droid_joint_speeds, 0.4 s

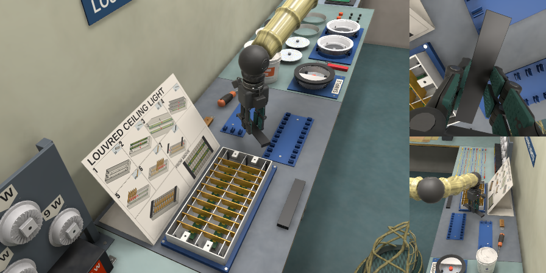R joints 108 35 59 106 99 67 -67, 716 -102 97, 0 0 -100, -74 -68 0, 31. Torso joints 606. Camera 515 742 812, 31 -69 -66, -94 -34 -8

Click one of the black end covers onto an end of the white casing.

[-0.03, -0.09, 0.05, -0.01, -0.01, 0.01, -0.62, 1.00, 0.000]
